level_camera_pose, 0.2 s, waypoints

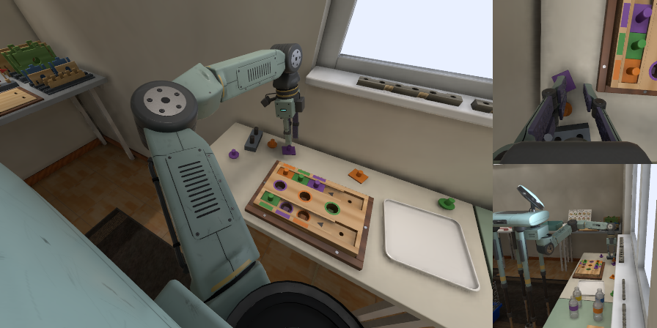R 150 423 528, 20 97 -10, -44 0 -90, 28. Base. Camera 515, 0 73 68, 100 0 0
R538606382520597490456500410028 B500500500

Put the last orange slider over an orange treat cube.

R540612388521597492466500406028
